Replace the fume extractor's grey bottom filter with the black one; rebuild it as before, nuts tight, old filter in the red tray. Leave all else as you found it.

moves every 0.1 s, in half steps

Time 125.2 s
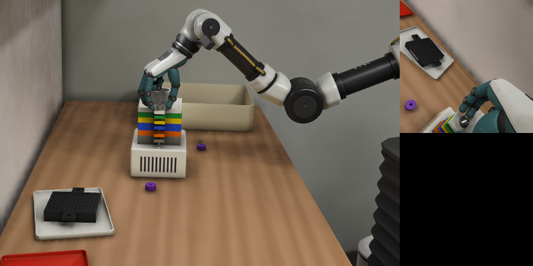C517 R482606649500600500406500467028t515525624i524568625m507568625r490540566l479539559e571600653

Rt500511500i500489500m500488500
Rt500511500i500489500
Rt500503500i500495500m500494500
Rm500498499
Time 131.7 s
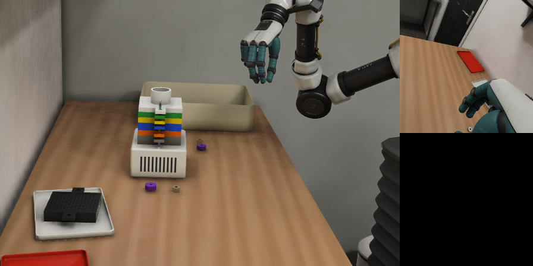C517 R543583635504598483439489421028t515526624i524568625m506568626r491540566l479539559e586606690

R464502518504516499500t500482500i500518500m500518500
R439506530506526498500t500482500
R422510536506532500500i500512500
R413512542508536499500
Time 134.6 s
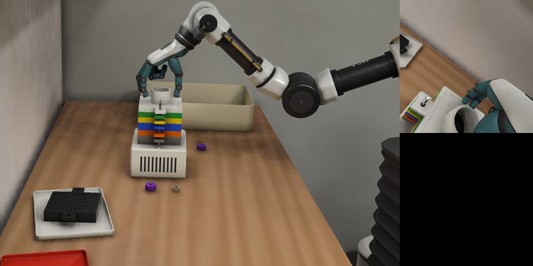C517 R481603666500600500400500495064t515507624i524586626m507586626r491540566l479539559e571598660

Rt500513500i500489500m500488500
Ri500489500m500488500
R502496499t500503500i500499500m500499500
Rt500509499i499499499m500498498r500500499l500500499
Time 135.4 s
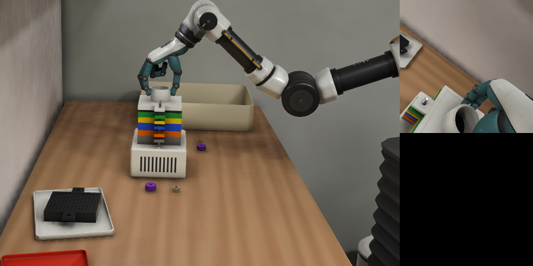C517 R481600667500600499400500495046t515517624i524578625m506578625r491540562l479539556e570597660

R501424497l501501498
R503416501r500500497l501501498
R505422518t501521496r500501497l500500498
R509438541
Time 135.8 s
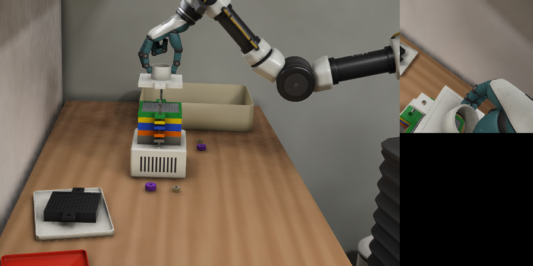C517 R481587668500600499400500495045t515517624i523577625m507577625r490541559l479540554e566588660

R513468574r500501497l500500498
R515496601500502500500
R518514613
R518516613r499501499l500501499
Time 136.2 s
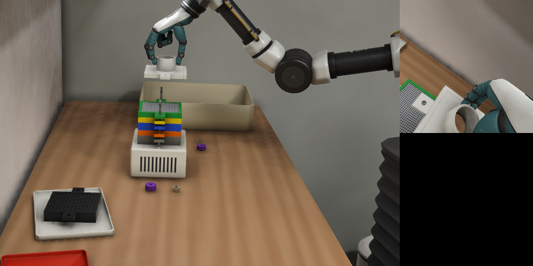C517 R484586688500600499400500496045t515517624i523577625m507577625r490541557l479540552e568585672

R517520611
R517530605503502501500
R513556585
R511582562
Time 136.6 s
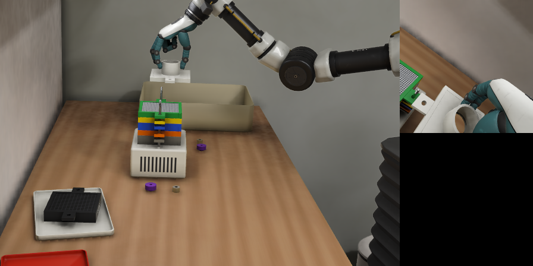C517 R486595708500600500400500496045t515517624i523577625m507577625r490542556l478541551e573586685

R509602539500500500500
R506608526
R505610518
R505614518
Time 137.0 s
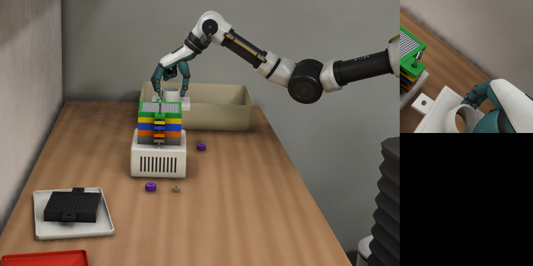C517 R487617714500600500400500496045t515517624i523577625m507577625r490542556l478541551e580596691

R506614517
R506610517
R504594511
R503574503
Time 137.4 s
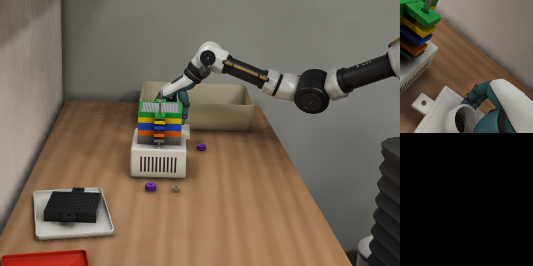C517 R487638717500600500400500496045t515517624i523577625m507577625r490542556l478541551e585603692

R504552499
R503534497
R504514499
hold
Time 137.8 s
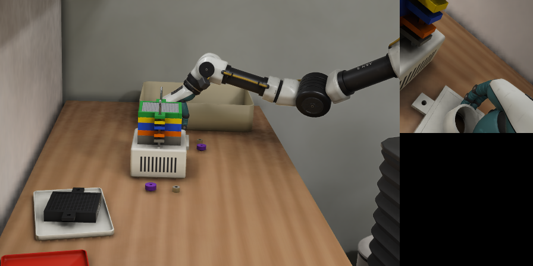C517 R487644717499600500400499496045t515517624i523577625m507577625r490542556l478541551e586605691

R504498499
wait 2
Rt501510498i500495499m500495499
R504496499t500501500i500500501m500499500
Rt500498500i500502500m500502500
R504492499t500496500i500504500m500504500
R503476497t500491500i500509499m500509500r500499502l500500502
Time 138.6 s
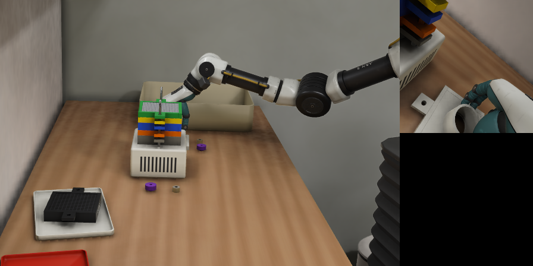C517 R487644717500600500400500497052t515514624i524580625m507580625r490542556l478541551e586605691

R502454493t500491500m500509500r501497503l500499504
R500432478t500494500i500505500m500505500r500499506l500499503
R500420461t500498500i500501500l501498503
R497416443498500501500r500500503l501499503
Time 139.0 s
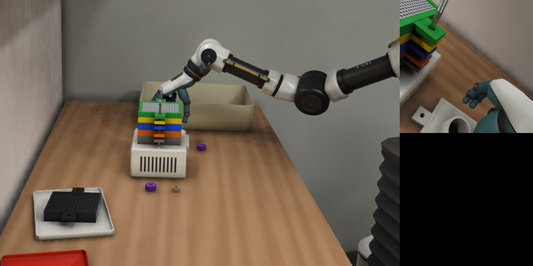C517 R487631712500600500400500497066t515506624i524587625m507587625r490541562l478539556e585604691

R496416433r500500502l501499503
R494416427497498499500t500501500r500500502
R494418427r500500502l500500502
R494418427r500500502
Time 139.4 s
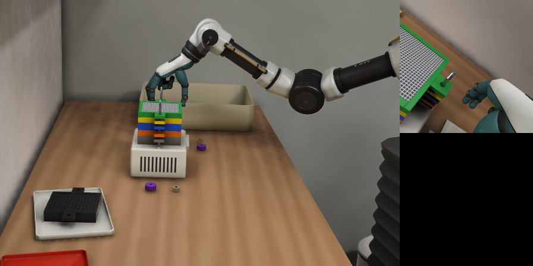C517 R485616698500600499400500496065t515507624i524587625m507587625r490540564l478539558e580602685

R494426423498500501500r500500502
R492440413
R491456403498498501500
R490472397498498501500
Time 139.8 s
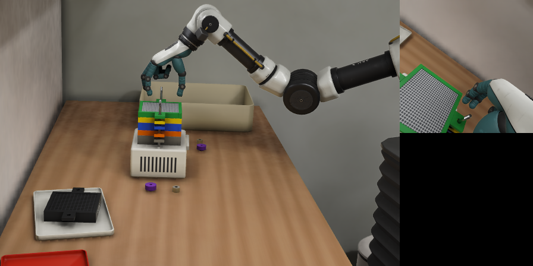C517 R483606683499600498400499495065t515507624i524587625m507587625r490540566l478539559e574599674

R492484400
R494490417498500501500
R495492438
R500494466
